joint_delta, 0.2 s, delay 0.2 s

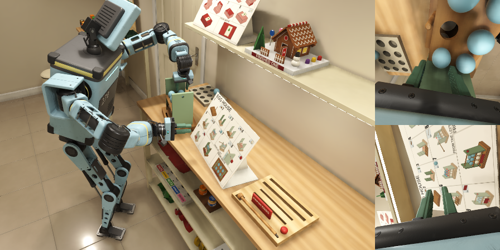R joints 102 40 -121 120 -30 -70 28, 548 -121 165, 96 29 -4, -4 0 -100, 20. L joints 128 34 -114 101 102 -96 -6, 456 234 195, -11 32 -94, -93 -38 -2, 48. Torso joints 479. Base. Camera 693 -1254 999, -11 81 -58, 99 14 1

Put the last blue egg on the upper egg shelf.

R500500500501500499499499 L472479503322453494312500 B500500500
